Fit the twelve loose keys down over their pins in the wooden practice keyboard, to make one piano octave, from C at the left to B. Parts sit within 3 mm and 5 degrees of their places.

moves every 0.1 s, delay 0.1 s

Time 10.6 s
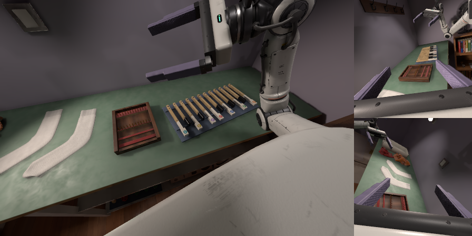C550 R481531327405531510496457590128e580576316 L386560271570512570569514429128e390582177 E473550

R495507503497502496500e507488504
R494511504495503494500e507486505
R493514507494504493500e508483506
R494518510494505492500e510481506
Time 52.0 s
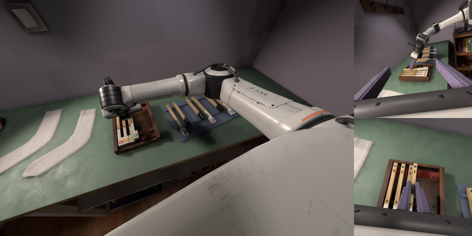C550 R440611347478582553593500538011e528550325 L386560271570512570569514429128e390582177 E473550

R500504500
R500502500
hold
hold
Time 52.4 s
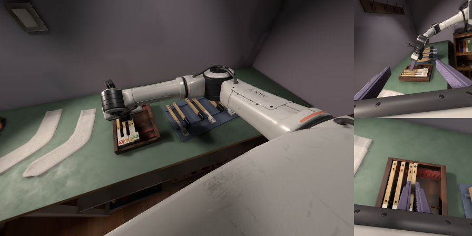C550 R440613347478582552593500538011e528552325 L386560271570512570569514429128e390582176 E473550

R500500500500500500510
R500500500500500500505
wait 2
R500498500
R500493500
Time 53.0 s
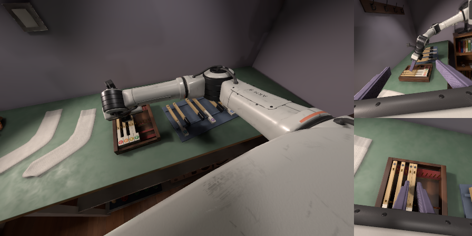C550 R440613347478582552593500538020e528552325 L386560271570512570569514429128e390582176 E473550

R502485500500500500505
R509476501
R519473503
R535482506499498499500
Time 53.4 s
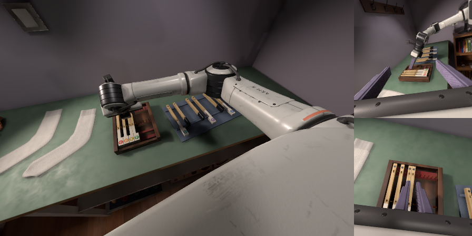C550 R441606347478582553592500538016e530549326 L386560271570512570569514429128e390582176 E473550

R549495508497497499500
R554500509497497499500
R554501508497497498500
R554501508497497498500e555495498
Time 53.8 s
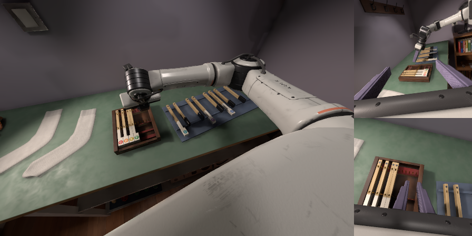C550 R461602350477584550591501542021e550546331 L386560271570512570569514429128e390582176 E473550

R554502508498498498500e556494494
R551504508498498499500e553495490
R545507506497498499500
R529510504
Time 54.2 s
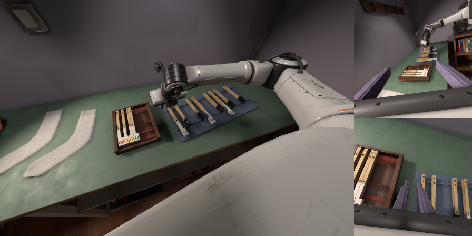C550 R484603354476586546589500545021e575545329 L386560271570512570569514429128e390582176 E473550

R512514502499499499500
R503510501
hold
hold
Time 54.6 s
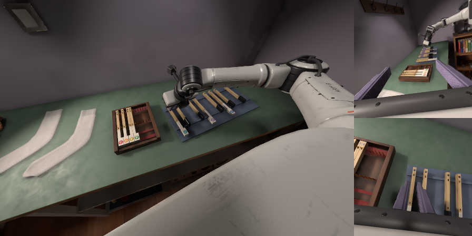C550 R492607355476587544588501547021e583545326 L386560271570512570569514429128e390582176 E473550

hold
R500506500
R500512500
R500516501
R500518501
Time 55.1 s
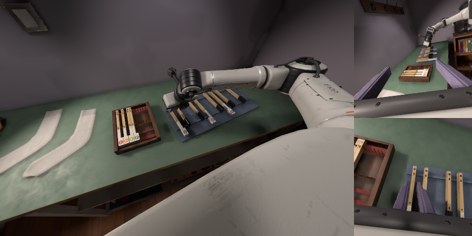C550 R492610355476587544588500547021e583547326 L386560271570512570569514429128e390582176 E473550

R500516500
R499512499
R500508500
hold
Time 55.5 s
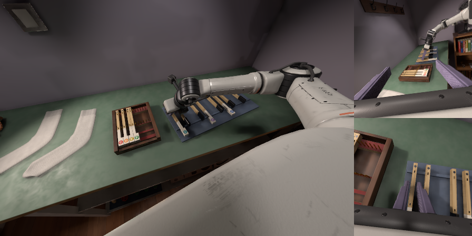C550 R492617355476587544588500547021e583550325 L386560271570512570569514429128e390582176 E473550

R500501500
R500500500500500500479
hold
hold
hold
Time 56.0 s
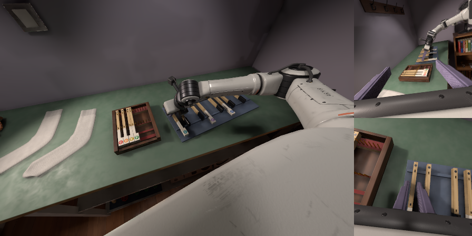C550 R492618355476587544588500547021e583550325 L386560271570512570569514429128e390582176 E473550

hold
hold
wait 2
R500494500
R500487500
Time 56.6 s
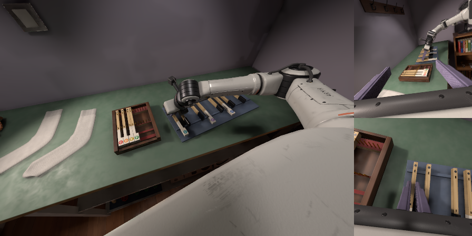C550 R492618355476587544588500547011e583550325 L386560271570512570569514429128e390582176 E473550

R500475500
R497466500e498484503
R485466498500501500500e483484508
R470473496500502500500
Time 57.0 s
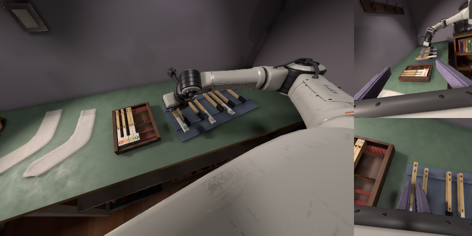C550 R492608355476587544588500547011e583546326 L386560271570512570569514429128e390582176 E473550

R459485495500503499500
R452495494500503500500
R450499494501503500500
R450500494501503500500
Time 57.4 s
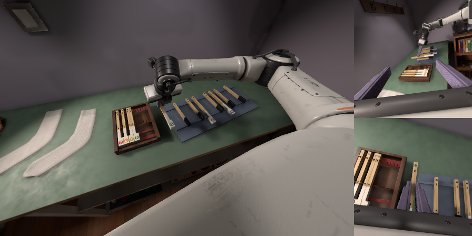C550 R475600353479587544590500543011e564544331 L387560271570512570569514429128e390582176 E473550

R450500494500503501500
R453502494500502501500
R462509495501501501500
R474517497501501501500
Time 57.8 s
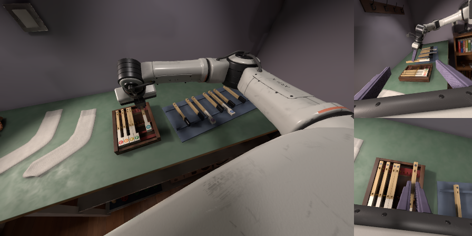C550 R453600350481587545592500539011e540545330 L387560271570512570569514429128e390582176 E473550

R487519499e488506496
R497515500
R500508500
hold
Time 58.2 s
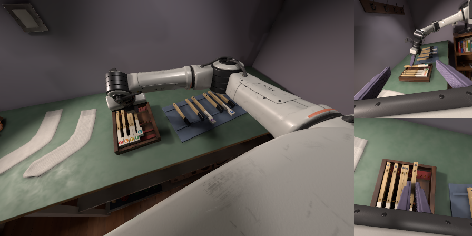C550 R446608349481587546593500538011e533547328 L386561271570512570569514429128e390582176 E473550

hold
hold
R500501500
R500502500
R500504500
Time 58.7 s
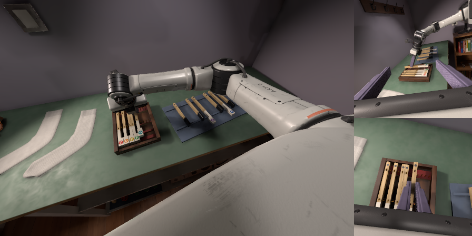C550 R446609349481587546592500538011e533548328 L386561271570512570569514429128e390582176 E473550

R500504500
R500504500
R500505500
R500507500
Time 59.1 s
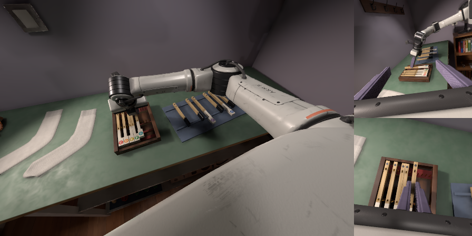C550 R446610349481587546592500538011e533549327 L386561271570512570569514429128e390582176 E473550

R500508500
R500508499
R500508499
R500506500
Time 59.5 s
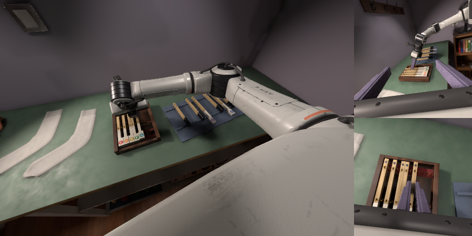C550 R446614349481587546592500538011e533550327 L386561271570512570569514429128e390582176 E473550

R500504500
hold
hold
R500500500500501500510
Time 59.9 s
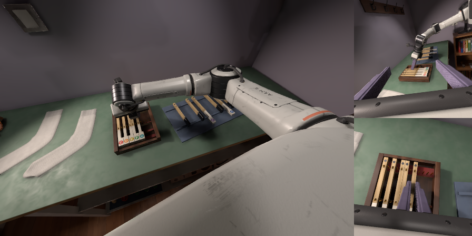C550 R446615349481587546592500538011e533551327 L386561271570512570569514429128e390582176 E473550

R500500500500501500505
hold
hold
hold
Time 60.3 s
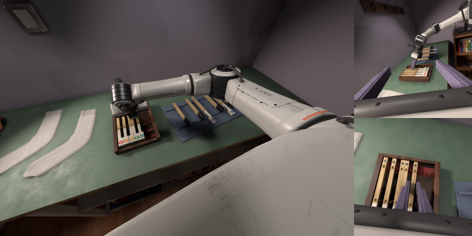C550 R446615349481587546593500537016e533552327 L386561271570512570569514429128e390582176 E473550

hold
R500499500
R500494500
R501486501
R504473502
R511466504500499500505
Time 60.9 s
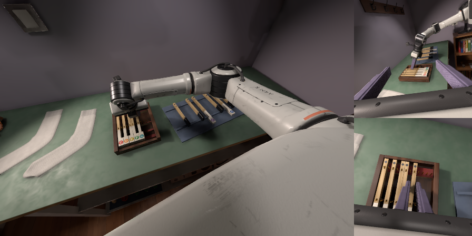C550 R446612349481587546593500537016e533550327 L386561271570512570569514429128e390582176 E473550

R527477509
R543492515499499499500
R549499518
R549500517500499500500
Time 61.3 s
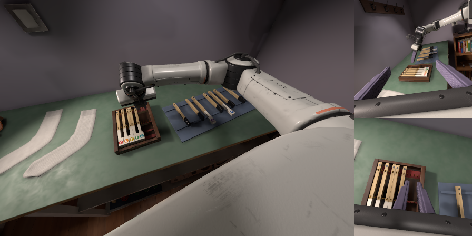C550 R457603353481587546592500539021e545545330 L386561271570512570569514429128e390582176 E473550

R549500517500499500500
R550500517500499500500e550494495
R550501517500499499500
R549500517500499499500
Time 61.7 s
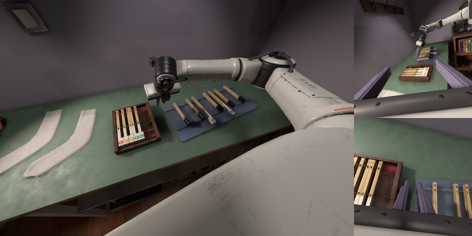C550 R479602361479586546591500540021e569544330 L386560271570512570569514429128e390582176 E473550

R549500517499499500500
R550501517499499500500
R550501517500499500500
R549500517500499500500
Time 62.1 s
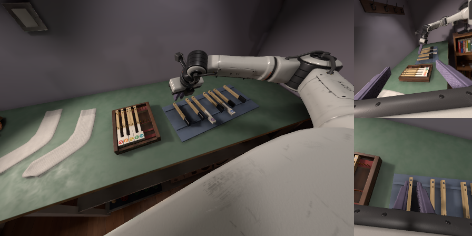C550 R502602369479587545591500542021e590542323 L386560271570512570569514429128e390582176 E473550

R549500517500499499500e534492477
R549500518500499499500
R549500518500499500500
R550500517500499500500
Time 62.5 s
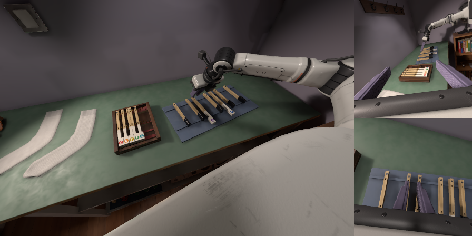C550 R523603377478587545590500544021e605541313 L386561271570512570569514429128e390582176 E473550

R549500517500499500500
R549501517500499500500
R546503516500499500500
R540506513500499500500
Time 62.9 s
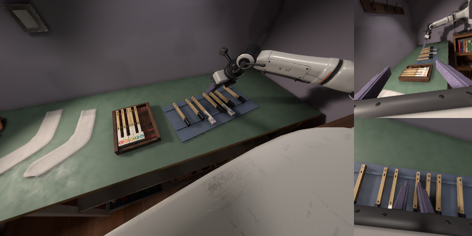C550 R546603385477587544589500545021e615539303 L386561271570512570569514429128e390582176 E473550

R525510509
R510513504
R502509501
hold
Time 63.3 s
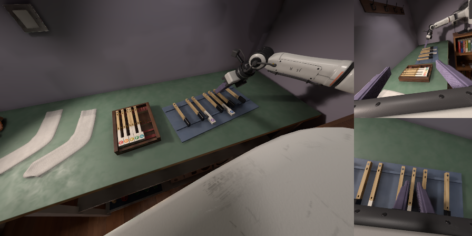C550 R557607389476587544589501546021e618538300 L386561271570512570569514429128e390582176 E473550

hold
hold
hold
R500506500
R500513500
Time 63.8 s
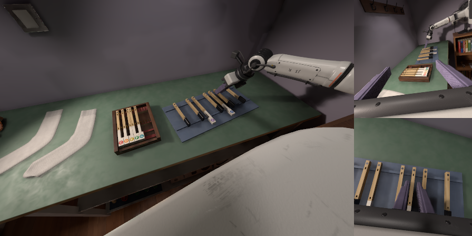C550 R557608389477587544589500546021e618539300 L386561271570512570569514429128e390582176 E473550

R500517500
R500518500
R500516500
R500512500
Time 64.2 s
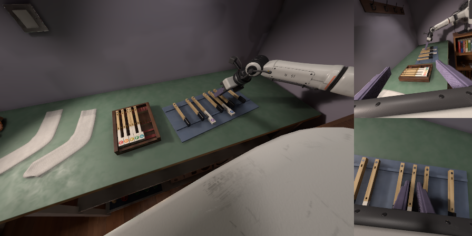C550 R557615389477587544589501546021e617540301 L386561271570512570569514429128e390582176 E473550

R500507500
R500504500
hold
hold
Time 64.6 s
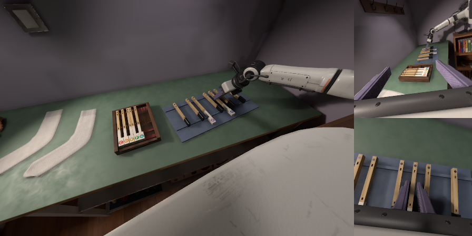C550 R557618389477587544589500546021e617540301 L386561271570512570569514429128e390582176 E473550

R500500499500500500479
hold
hold
hold
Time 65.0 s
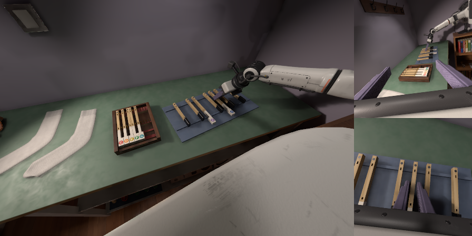C550 R557618389477587544589500546012e617540301 L386561271570512570569514429128e390582176 E473550

hold
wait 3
R500493501
R500484500
R500472500
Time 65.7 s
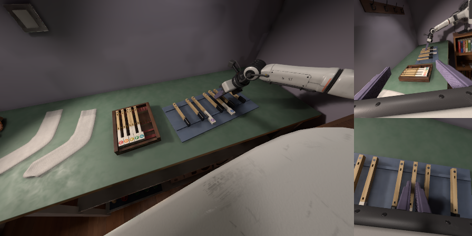C550 R557616389477587544589500546011e617540301 L386561271570512570569514429128e390582176 E473550

R497463499
R481466494
R465476488
R455488485500501499500
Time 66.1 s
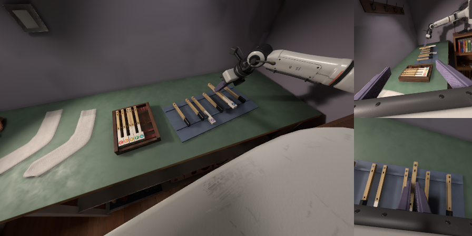C550 R551602387476587544589501546011e617538300 L386561271570512570569514429128e390582177 E473550

R451496484e484501520
R450500483500501500500e481500522
R450500483500501501500
R449500483500501501500
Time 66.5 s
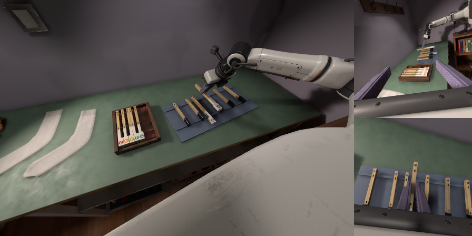C550 R530600380478587545590500545011e610539309 L386561271570512570569513429128e390582176 E473550

R449500482500501500500
R449500482500501500500
R449500483500501500500
R450500483500501500500
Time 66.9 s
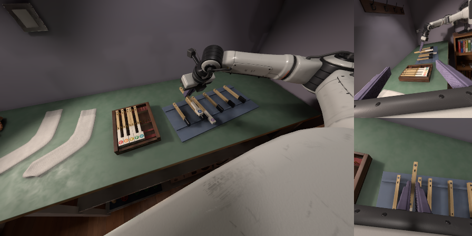C550 R507600371479587545590500543011e597541320 L386560271570512570569514429128e390582176 E473550

R450500483500501500500e456501520
R449500482500501501500
R449499483500502501500
R450500482
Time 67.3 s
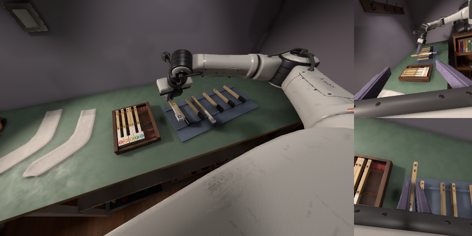C550 R485600363479587546591500541011e577542328 L387560271570512570569514429128e390582176 E473550

R450500482500501500500
R450500483
R451501484500501500500
R460509486e458502496
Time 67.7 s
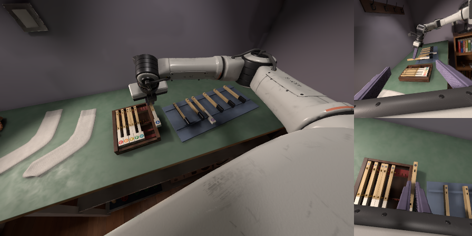C550 R462600355481587546592500539011e553544331 L387560271570512570569514429128e390582176 E473550

R472516490e471506495
R485518495e487508497
R495516498
R500509500
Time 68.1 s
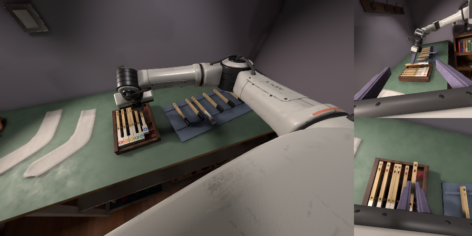C550 R452607352481587546592500538011e539546329 L387561271570512570569513429128e390582176 E473550

R501503500
hold
hold
R500500499500501500500
R500501499
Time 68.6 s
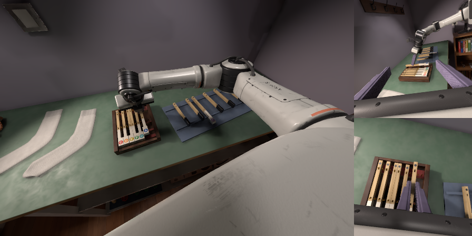C550 R452608352481587546592500539011e540547329 L386560271570512570569514429128e390582176 E473550

R500503499
R500504500500501500500
R500505500
R500505500
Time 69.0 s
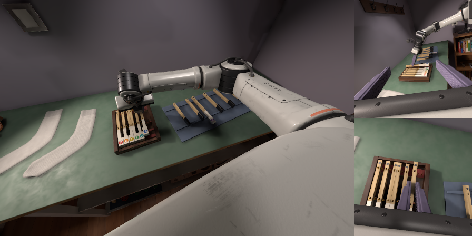C550 R452609351481587546593500537011e539548329 L386560271570512570569514429128e390582176 E473550

R500506500
R500507500
R500508500
R500509500
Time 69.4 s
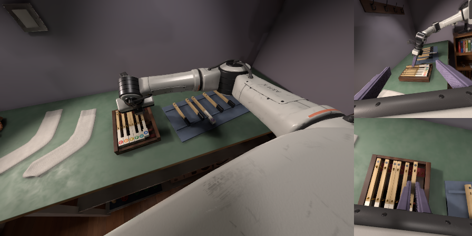C550 R452612351481587546593500537011e539549329 L386560271570512570569514429128e390582176 E473550

R500507500
R500505500
hold
hold
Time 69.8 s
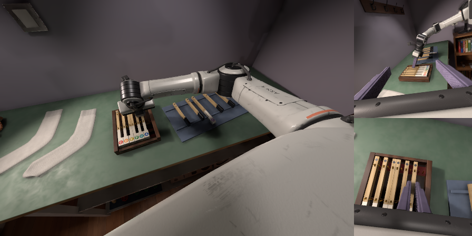C550 R452615351481587546593500537011e539551328 L386560271570512570569514429128e390582176 E473550

hold
R500496500
R500492500
R500490501
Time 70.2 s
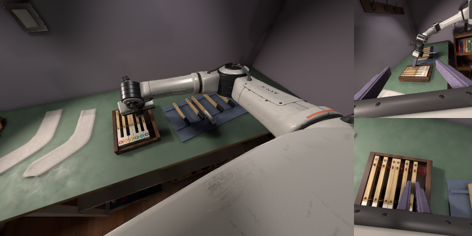C550 R452615351481587546593500537011e539551328 L386560271570512570569514429128e390582176 E473550

R500489501
R500490500
R500492499
R500495500
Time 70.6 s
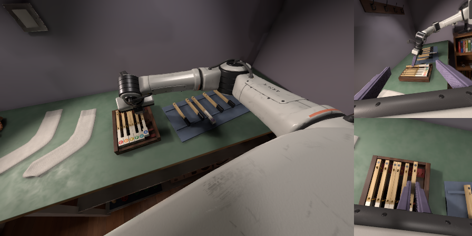C550 R452610351481587546593500537011e539549329 L386560271570512570569514429128e390582176 E473550

hold
hold
hold
R500501500
hold
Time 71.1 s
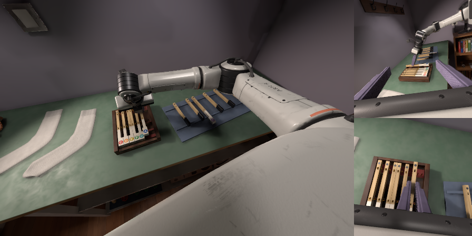C550 R452609351481587546593500537011e539548329 L386560271570512570569514429128e390582176 E473550

hold
hold
R500501500501500500500
hold
R500501500501499501500
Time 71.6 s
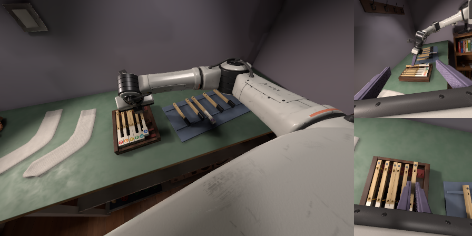C550 R452610351481586547593500537011e539548329 L386560271570512570569514429128e390582176 E473550

R500501501501499501500
R500501501
R500501500501500500500
R500501501
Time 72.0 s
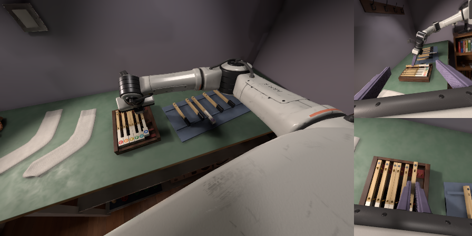C550 R452610352480586548593500538011e540549329 L386560271570512570569514429128e390582176 E473550

R500501501502500501500
R500502501
R500503502
R500504502
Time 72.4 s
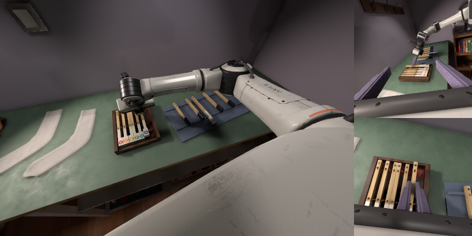C550 R452611352479585549593501538011e540549329 L386560271570512570569514429128e390582177 E473550

R500506502
R500508502
R500508501
R500509501
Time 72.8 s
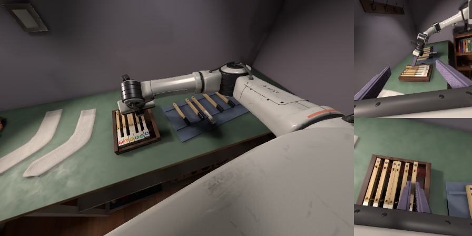C550 R452613352479585549593501538011e540550329 L386560271570512570569514429128e390582177 E473550

R500509502
R500508502
R500506501
R500507501
